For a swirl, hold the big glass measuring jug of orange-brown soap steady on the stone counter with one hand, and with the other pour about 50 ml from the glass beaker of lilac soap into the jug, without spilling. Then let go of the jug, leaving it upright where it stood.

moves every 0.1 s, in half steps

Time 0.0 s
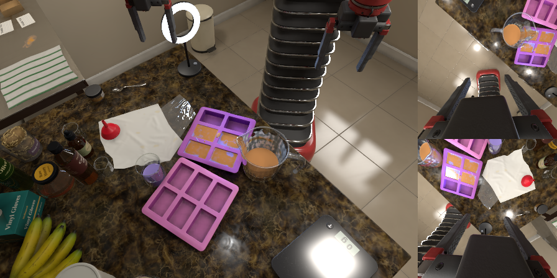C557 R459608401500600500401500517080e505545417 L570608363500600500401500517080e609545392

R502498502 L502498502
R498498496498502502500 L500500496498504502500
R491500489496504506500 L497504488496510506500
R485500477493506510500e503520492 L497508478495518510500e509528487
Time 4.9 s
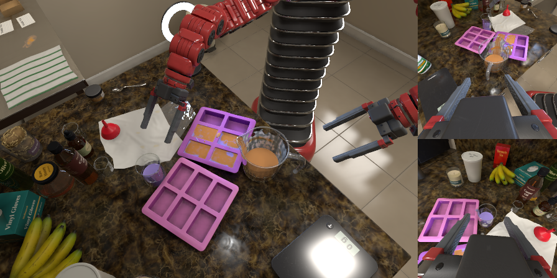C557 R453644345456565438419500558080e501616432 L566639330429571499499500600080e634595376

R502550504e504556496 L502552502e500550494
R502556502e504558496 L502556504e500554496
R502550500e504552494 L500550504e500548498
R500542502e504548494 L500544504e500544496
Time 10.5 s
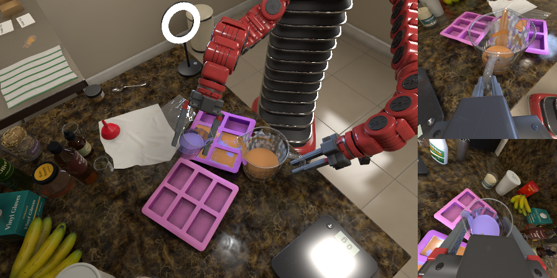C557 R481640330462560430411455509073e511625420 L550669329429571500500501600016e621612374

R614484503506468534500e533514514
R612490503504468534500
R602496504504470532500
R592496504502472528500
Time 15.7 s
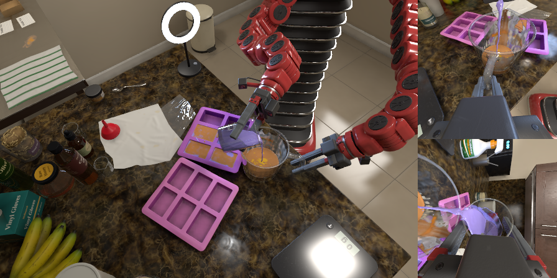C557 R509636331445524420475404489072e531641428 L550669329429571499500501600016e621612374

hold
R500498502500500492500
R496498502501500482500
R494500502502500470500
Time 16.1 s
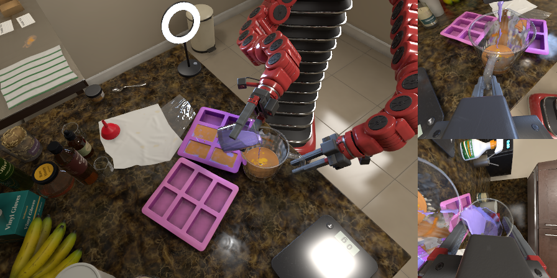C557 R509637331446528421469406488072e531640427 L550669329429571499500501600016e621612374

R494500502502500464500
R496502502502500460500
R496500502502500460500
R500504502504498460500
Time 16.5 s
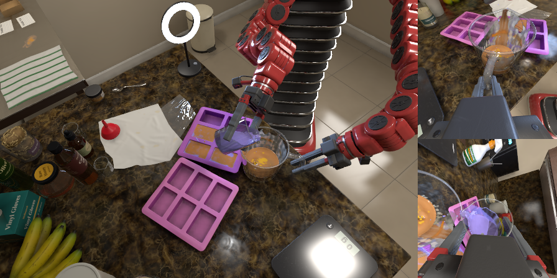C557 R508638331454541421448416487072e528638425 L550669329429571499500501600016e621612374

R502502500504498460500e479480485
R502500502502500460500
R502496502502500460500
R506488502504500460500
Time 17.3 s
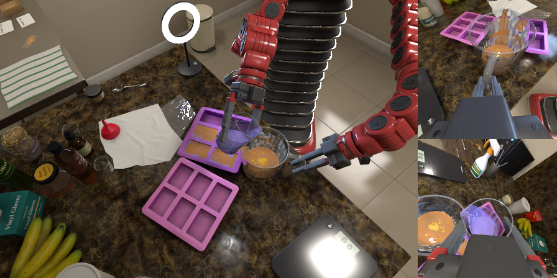C557 R509636331474557422420443484072e523631419 L550669329429571499500501600016e621612374

hold
hold
hold
hold
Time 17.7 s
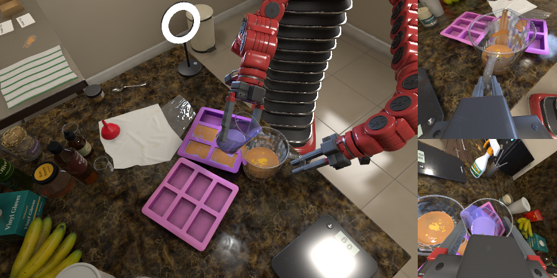C557 R509636331474557422419443485072e522631419 L550669329429571499500501600016e621612374

hold
hold
hold
hold
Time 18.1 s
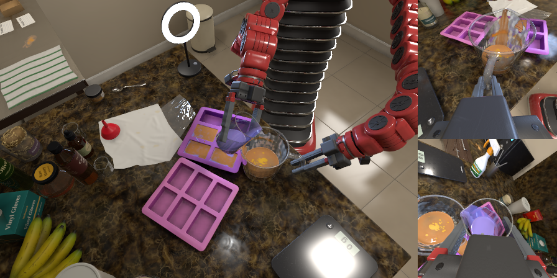C557 R509636331474557422419443485072e523631419 L550669329429571499500501600016e621612374

hold
hold
R498496502
R482494501500506496500
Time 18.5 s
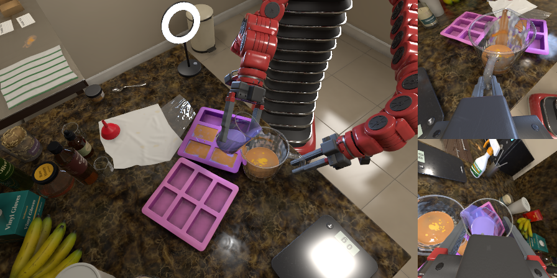C557 R508636331474557422419443485072e522631419 L550669329429571499500501600016e621612374

R464492500499512490500
R438492500501520482500
R416492501499524478500
R396498500498530474500
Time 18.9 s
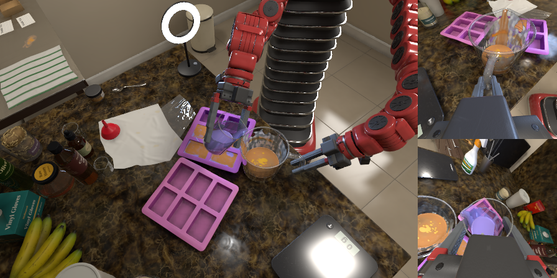C557 R498635330472560425413452494072e519628417 L550669329429571499500501600016e621612374

R384508501496534472500
R378512500494536472500
R374520502494536472500
R376528502492536472500
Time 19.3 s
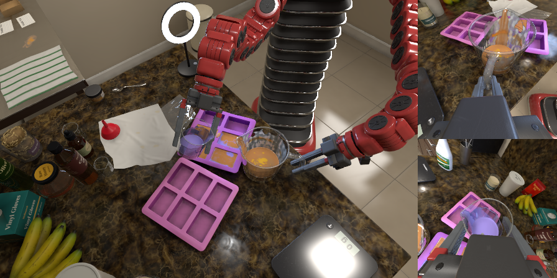C557 R477638329468564430406468513072e511625415 L550669329429571499500501600016e621612374

R378538504490538473500
R384544501488538475500
R390554503488540475500
R398560502487540477500
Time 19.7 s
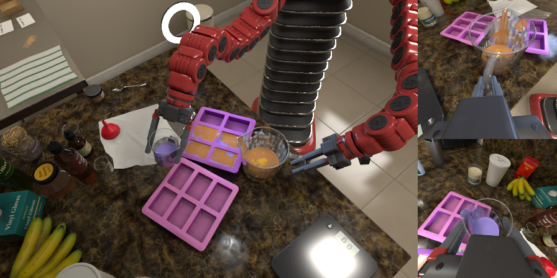C557 R457647329464566434407484534072e504623414 L550669329429571499500501600016e621612374

R408568502487540479500
R420580503487538483500
R432590504487536485500
R452590505489526491500
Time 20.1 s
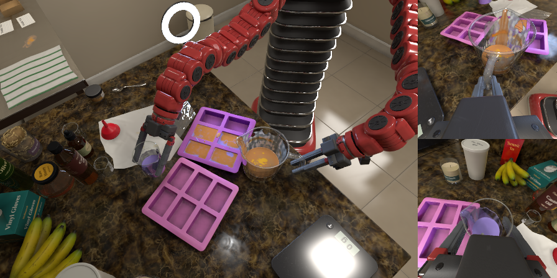C557 R443661328458565437416498554072e501625411 L550669329429571499500501600016e621612374

R470582506494518494500
R488568505
R496556504
R502540504
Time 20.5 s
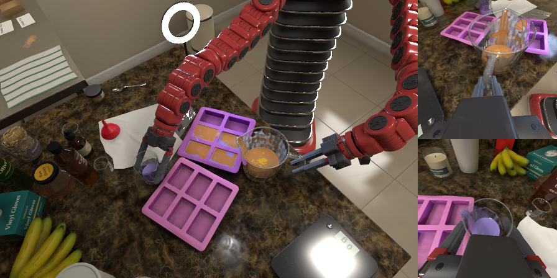C557 R440673328456565439419500559072e502629410 L550669329429571499500501600016e621612374

R502528504
R502516504
R502506502
hold
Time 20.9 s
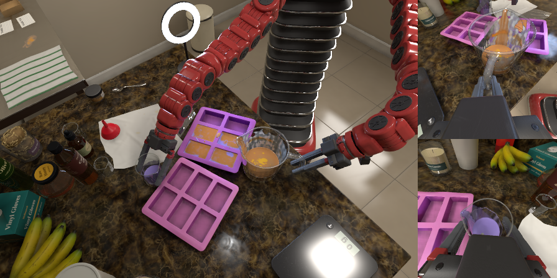C557 R440676328455565439419500559072e502630410 L550669329429571499500501600016e621612374

hold
R502498502500500500510 L502498506502500500534
hold
hold
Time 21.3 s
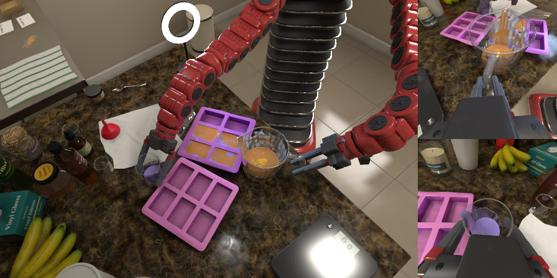C557 R441677328455565439419500559080e502630410 L550669329429571500500501600029e621612374

hold
hold
hold
R502494504 L506494504500500500530
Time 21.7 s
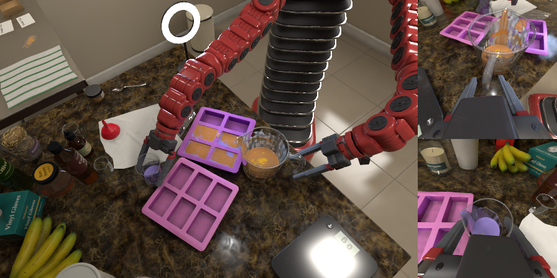C557 R441677328455565439419500559080e502630410 L550669329429571500500500600057e621612373

R509484513 L514486503
R518470525 L526474504e522486497
R529456540 L542458503
R537444552 L554446505
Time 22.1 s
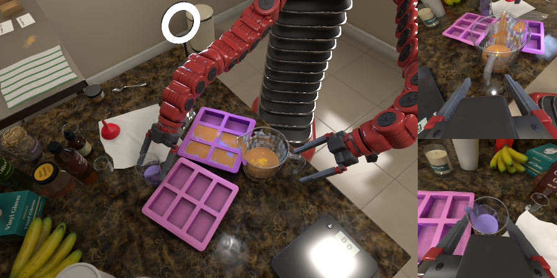C557 R443672333455565439419500559080e503633414 L554665329429571500500500600080e624610374

R546432559 L564436504
R550430565 L568434506502500500500
R548430565 L566434504
R544438561 L560440504
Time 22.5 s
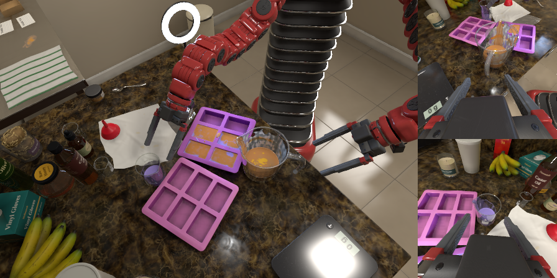C557 R452660344455565439419499559080e503636425 L565654329430571499499500600080e633608375

R537448550 L550450503e536478496
R529460540e492488529 L538462504e530478494
R518474525 L524478505
R509484511 L512488505
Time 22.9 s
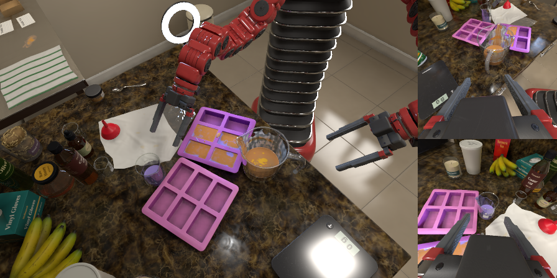C557 R456654350455565439419499559080e502635432 L571648329429571500499500600080e638606375

L504494504
hold
hold
hold
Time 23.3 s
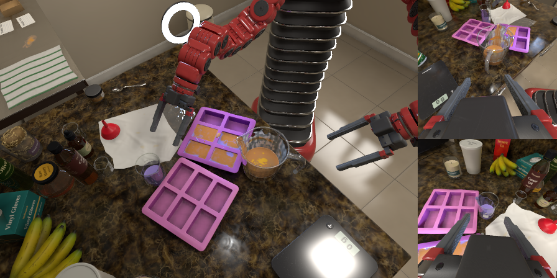C557 R456654350455565439419500559080e501635432 L571648329429571500500500600080e639605375

hold
hold
hold
hold
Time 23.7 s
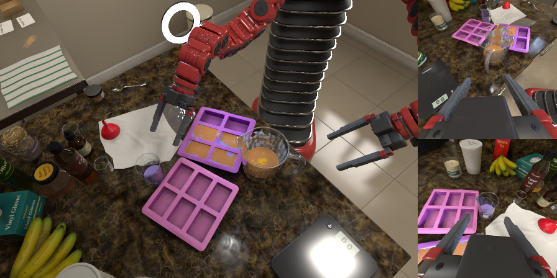C557 R456654350455565439419500559080e501635432 L571648329429571500500500600080e639605375

hold
hold
hold
hold
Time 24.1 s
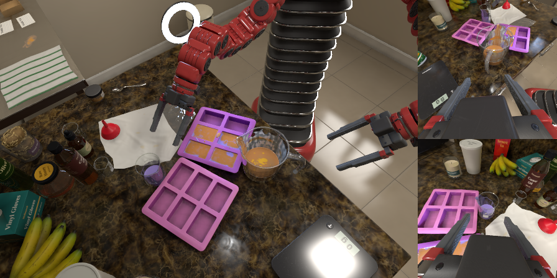C557 R456654350455565439419500559080e501635432 L571648329429571500500500600080e639605375

hold
hold
hold
hold
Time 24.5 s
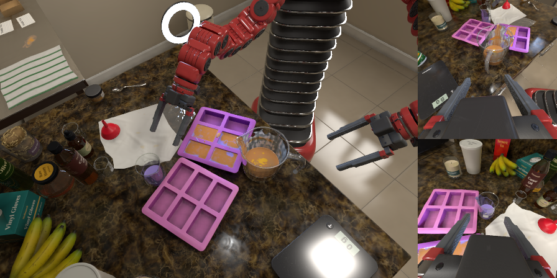C557 R456654350455565439419500559080e501635432 L571648329429571500500500600080e639605375

done
